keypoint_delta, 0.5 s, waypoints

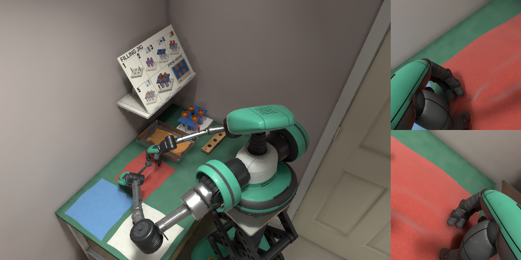R -219 1257 1021, -5 100 -5, -87 -2 50, 37, tips 15 12 124, 23 61 125, 7 66 125, -10 40 66, -21 39 60. L -317 1257 873, 7 99 15, 80 3 -59, 24, tips 16 -21 124, 23 -60 123, 6 -61 123, -10 -40 64, -21 -39 58. Base. Camera 1273, 1 70 71, 100 -1 0

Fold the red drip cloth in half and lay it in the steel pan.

R496504503471500518533502482t503538491i497481494m499481494r500500495l501501495 L495504504489499506510500491t500484498i500503500m500504501r500500501l500500501 B500500499
